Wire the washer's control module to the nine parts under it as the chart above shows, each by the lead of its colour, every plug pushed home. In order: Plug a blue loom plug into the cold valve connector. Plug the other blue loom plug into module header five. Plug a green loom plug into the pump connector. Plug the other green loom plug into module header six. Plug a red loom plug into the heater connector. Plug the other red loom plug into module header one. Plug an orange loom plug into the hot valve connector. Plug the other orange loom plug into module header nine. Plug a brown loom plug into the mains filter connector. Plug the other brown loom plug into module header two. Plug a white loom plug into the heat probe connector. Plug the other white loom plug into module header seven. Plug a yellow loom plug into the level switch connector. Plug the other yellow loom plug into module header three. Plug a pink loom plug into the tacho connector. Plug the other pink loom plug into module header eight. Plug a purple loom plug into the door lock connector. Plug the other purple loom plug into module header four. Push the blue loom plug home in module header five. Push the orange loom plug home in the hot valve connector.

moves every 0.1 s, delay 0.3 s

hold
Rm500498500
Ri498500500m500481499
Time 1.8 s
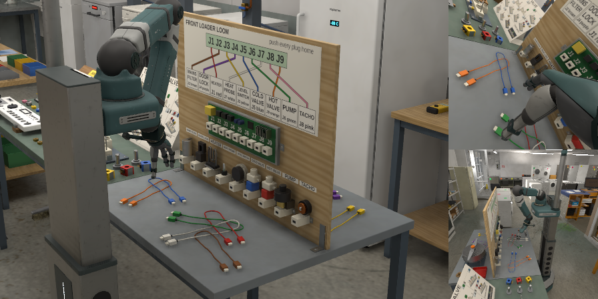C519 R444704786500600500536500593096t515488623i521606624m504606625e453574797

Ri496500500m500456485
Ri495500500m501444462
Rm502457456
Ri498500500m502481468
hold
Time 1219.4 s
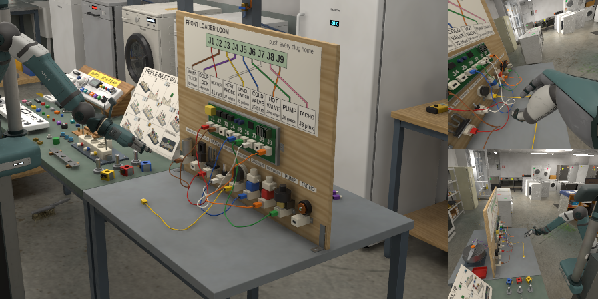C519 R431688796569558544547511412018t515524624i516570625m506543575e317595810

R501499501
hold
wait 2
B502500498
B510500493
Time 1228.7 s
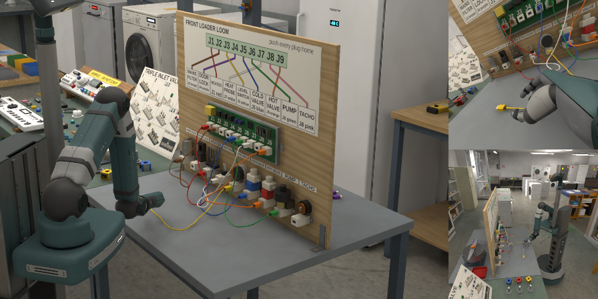C519 R431733787467544583592498538018t515524624i516570625m506543575e418627716

hold
R498499514500499501500
R496499530500498502500
R495499540501498502500
R495502541501498502500
R495516531500498501500
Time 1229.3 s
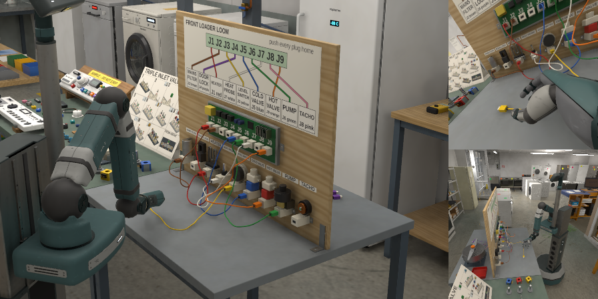C519 R431733792466544583592498539018t515524624i516570625m506543575e417627717

R495529519500498500500
R496527511
R497517508500499500500
R498506504
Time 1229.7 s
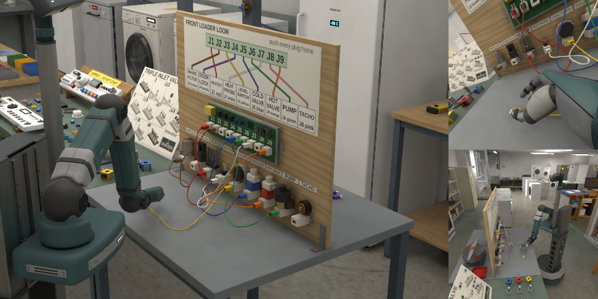C519 R428738807462542582591500542018t515524624i516570625m506543575e415633721

hold
hold
Rt500504500i499496500
hold
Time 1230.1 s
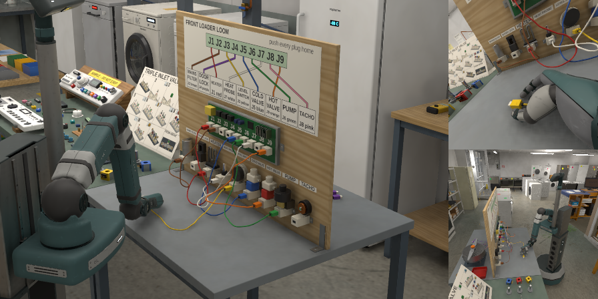C519 R427744810461542582590500543018t515524624i516570625m506543575e415642725

hold
Rt500503500i500495500
Rt500503500
Rt500503500i501495500
Rt500503500i501495500
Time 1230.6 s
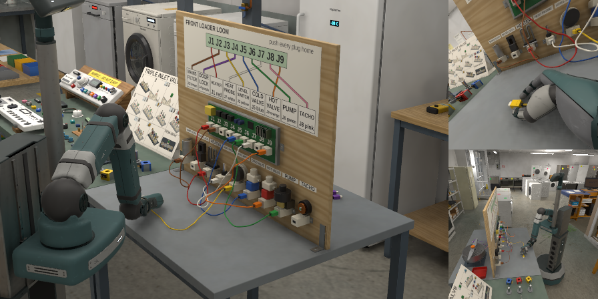C519 R427744810461542582590500543012t515528624i515567625m506543574e415641725

Rt500503500i501495500
Rt500501500i500499500
Rt500503499i500497499m500500499
Rt500507498i500493497m500500497
